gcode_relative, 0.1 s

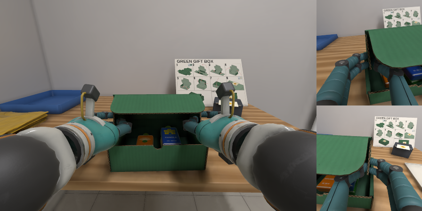R 521 -103 119, 97 8 -22, 10 -99 9, 0, tips 0 -9 145, 12 8 146, -12 5 146. L 518 105 116, 97 -8 -21, -11 -99 -12, 0, tips 0 8 145, 12 -10 147, -12 -7 146. Base. Head 0 18. Camera 201 0 260, 95 0 -31, 0 -100 0

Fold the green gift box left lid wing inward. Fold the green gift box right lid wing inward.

T1 G91 G1 X-0.5 Y-0.2 Z0.5
T2 G91 G1 X0.1 Y0.4 Z-0.3
